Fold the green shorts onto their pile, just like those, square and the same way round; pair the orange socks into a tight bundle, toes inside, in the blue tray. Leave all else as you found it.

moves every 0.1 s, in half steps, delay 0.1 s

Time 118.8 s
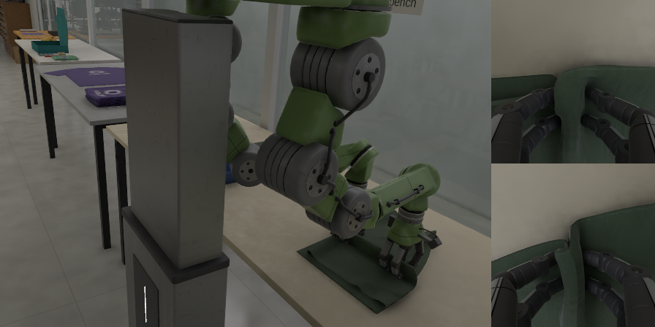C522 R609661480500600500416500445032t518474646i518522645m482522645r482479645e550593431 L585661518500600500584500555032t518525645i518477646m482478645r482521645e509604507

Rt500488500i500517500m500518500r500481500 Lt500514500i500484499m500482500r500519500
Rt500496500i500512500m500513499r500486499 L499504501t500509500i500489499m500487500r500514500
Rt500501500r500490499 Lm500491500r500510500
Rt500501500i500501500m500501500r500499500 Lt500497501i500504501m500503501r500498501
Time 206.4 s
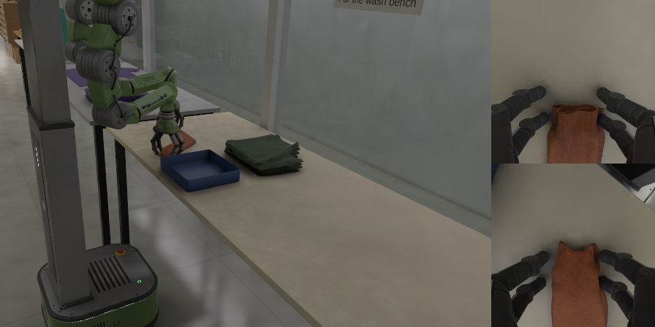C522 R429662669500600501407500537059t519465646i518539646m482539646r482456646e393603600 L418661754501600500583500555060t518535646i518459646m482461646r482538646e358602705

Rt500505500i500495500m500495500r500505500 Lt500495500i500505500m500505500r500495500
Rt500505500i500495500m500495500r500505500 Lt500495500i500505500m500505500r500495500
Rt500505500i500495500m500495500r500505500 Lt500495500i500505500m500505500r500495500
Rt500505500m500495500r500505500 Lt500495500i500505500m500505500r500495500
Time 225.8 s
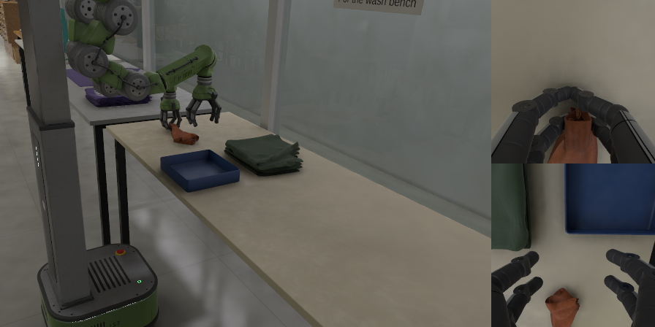C522 R467623663500600501420501440084t518450647i518549647m482550647r482451647e408581618 L418661754500600500583500555000t518501647i518492647m482497647r482515646e358602705

R518498471499482499500t500493500i500507500m500507500r500493500
R510500482500490500500r500493500
R503500494500496500500
hold
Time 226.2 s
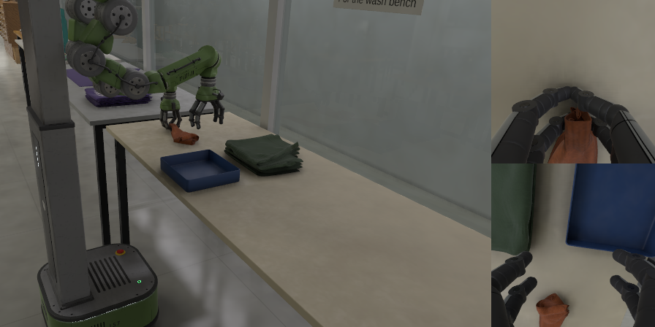C522 R470623658500600501427501431098t518443647i518556647m482556647r482443647e408579617 L418661754500600500583500555000t518501647i518492647m482497647r482515646e358602705

Ri500501500m500501500
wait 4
R499498501
hold
hold
hold
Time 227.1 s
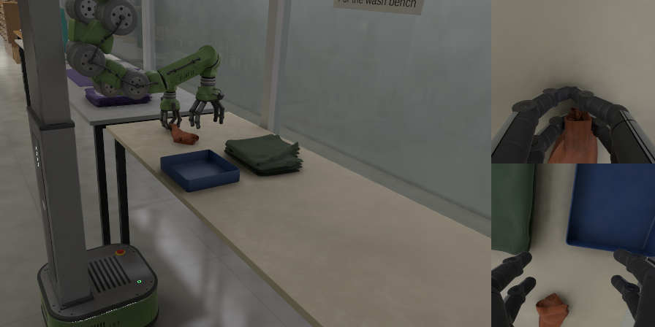C522 R470623658500600501427500431099t518442647i518557647m482557647r482443647e408579617 L418661754500600500583500555000t518501647i518492647m482497647r482515646e358602705

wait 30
L501496493501502501500
L504486487504504504500
R499498499 L506476481507506504500
L507470477509506505500
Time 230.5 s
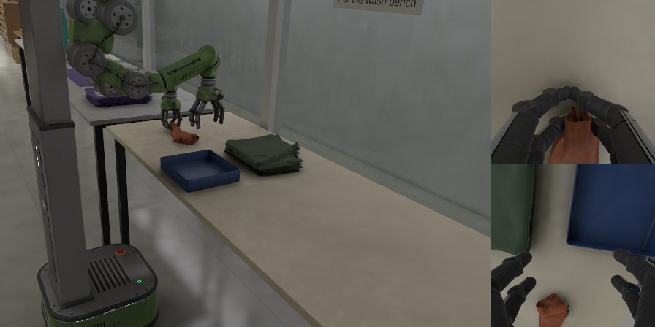C522 R470623658500600501427500431099t518442647i518557647m482557647r482443647e408579617 L418660753498600503584500554000t518501647i518492647m482497647r482515646e358601704

L510464474512506505500
L511462473512506505500
L514462470512506508500
R499500499 L518460471512508508500
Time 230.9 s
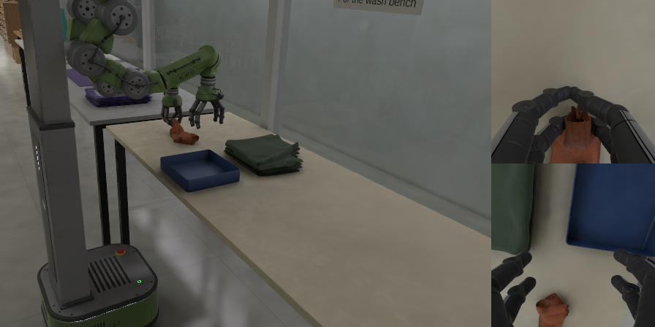C522 R470623658500600501427500431099t518442647i518557647m482557647r482443647e408579617 L420652747495599511587499550000t518501647i518492647m482498646r482515646e358600702

L521458468512510508500
L521454465513512506500
L522452463513514506500m500544461
L524452462513514506500
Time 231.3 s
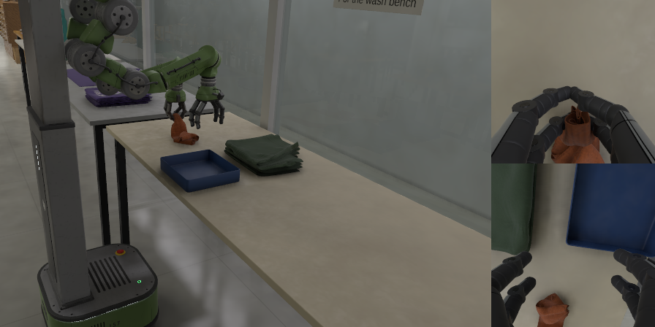C522 R470623658500600501427500431099t518442647i518557647m482557647r482443647e408579617 L425643741491597521590499543000t518501647i518492647m482498646r482515646e360598700

L526454459513512506500
L528456460513512506500
L526458462512514505500
L525458460512516505500
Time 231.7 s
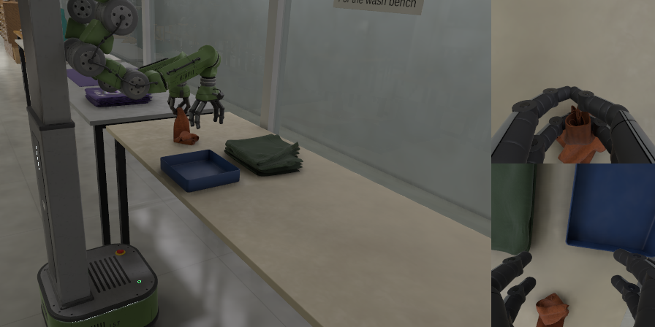C522 R470623658500600501427500431099t518442647i518557647m482557647r482443647e408579617 L431633733489594532594500534000t518501647i518492647m482498646r482515646e364594698

L524462462513516504500
L521466465511516502500
L520468466510518501500
L518470468509516502500
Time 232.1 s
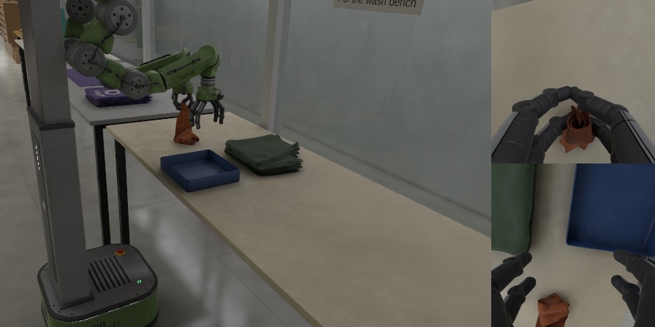C522 R470623658500600501427500431099t518442647i518557647m482557647r482443647e408579617 L436625726491591541597499523000t518501647i518492647m482498646r482515646e367590695

L518474471509514502500
L518476474509512502500
L514480475507512501500
L510482480507510501500
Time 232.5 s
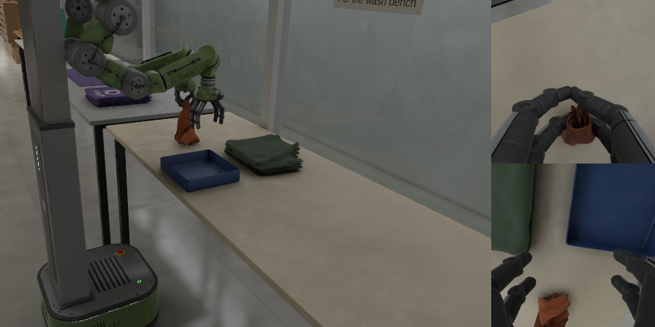C522 R470623658500600501427500431099t518442647i518557647m482557647r482443647e408579617 L440620720494588548599500513000t518501647i518492647m482498646r482515646e370587692

L505490488
L501496496
hold
hold
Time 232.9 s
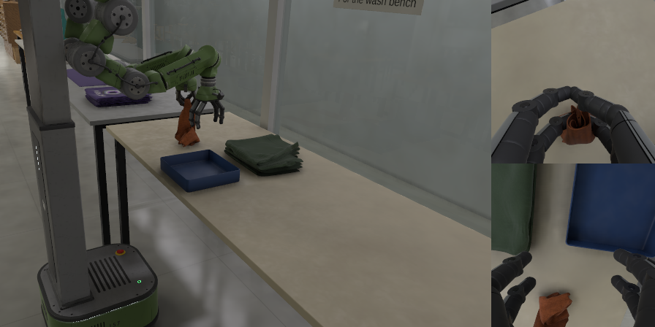C522 R470623658500600501427500431099t518442647i518557647m482557647r482443647e408579617 L442618717495586550600500510000t518501647i518492647m482498646r482515646e371586691

hold
L497498500
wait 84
R501498496 L498500490500504500500
R504498490 L497500479500508500500
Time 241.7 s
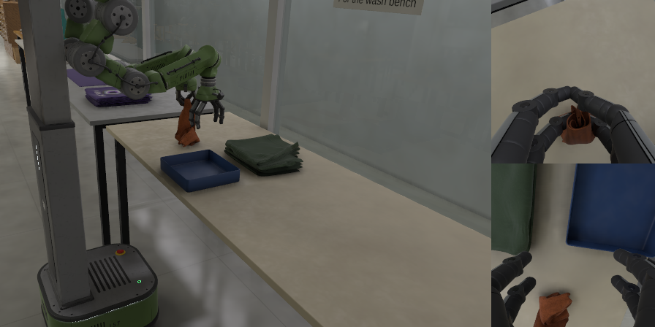C522 R470623658500600501427500431099t518442647i518557647m482557647r482443647e408579617 L442618717495586550600500510000t518501647i518492647m482498646r482515646e371586691

R508498485 L497500470503510500500
R508500483 L495502466503510500500
R509500481 L495504463503512500500
R509500481 L494504462503514500500
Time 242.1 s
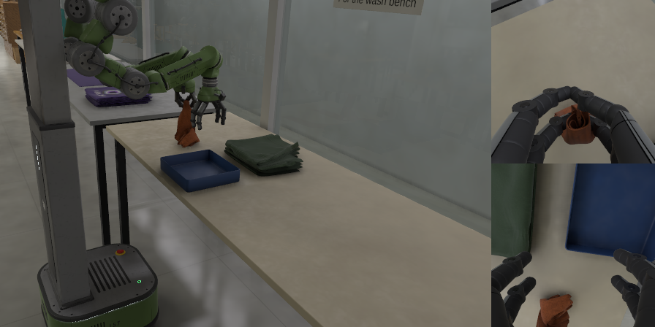C522 R472623655500600501427500431099t518442647i518557647m482557647r482443647e408579616 L441619711499586551600500503000t518501647i518492647m482498646r482515646e369586690

R512498481e507508501 L494506462503514500500
R513498479e507512501 L492508461503514500500
R512498478e507508501 L491510462503514500500
R512498478e506502500 L491510462503512500500
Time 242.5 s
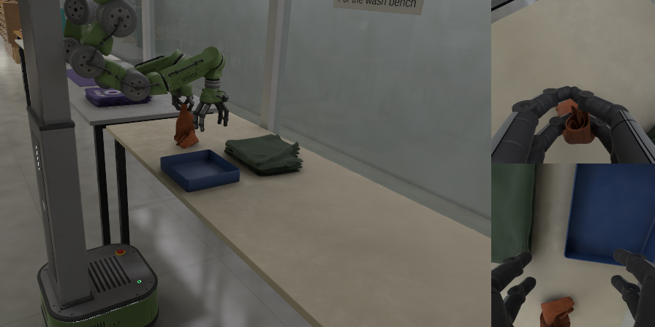C522 R475623650500600501427501431099t518442647i518557647m482557647r482443647e409581616 L441621703504584554600500492000t518501647i518492647m482498646r482515646e366588688

R510498480 L490516464503512500500
R510498482 L490518467503512500500
R510498482 L490520469503510500500
R509500484 L492520474503508500500
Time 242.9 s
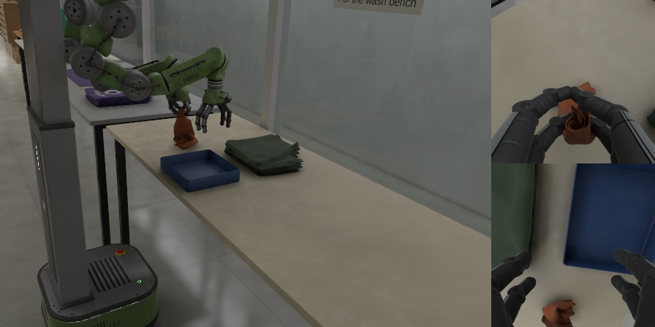C522 R478623647500600501427500431099t518442647i518557647m482557647r482443647e410581616 L439623696509583555599500484000t518501647i518492647m482498646r482515646e363591686

R508500485 L492518476503508500500
R505500488 L492514482503508500500
R501498493 L494508489
hold
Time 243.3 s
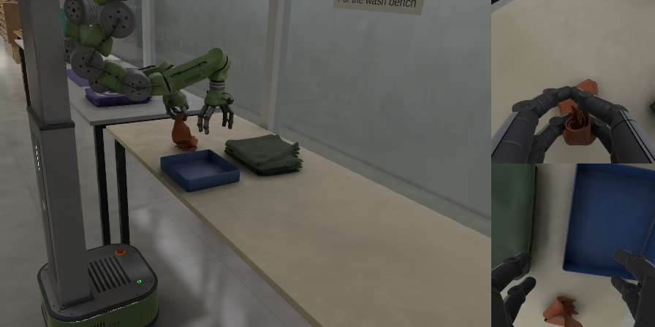C522 R480623643500600501427500431099t518442647i518557647m482557647r482443647e411580615 L438628691512582556598500478000t518501647i518492647m482498646r482515646e361593686

hold
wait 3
L497498503
hold
hold
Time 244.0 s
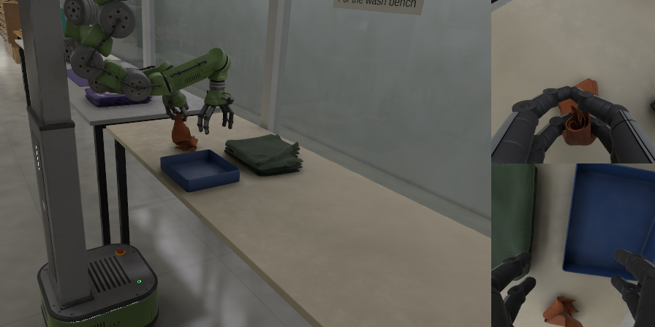C522 R480623643500600501427500431099t518442647i518557647m482557647r482443647e411580615 L438628691512582556598500478000t518501647i518492647m482498646r482515646e361593686

hold
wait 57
L495504490500502500500
L492508482500506500500
L490512478500508500500
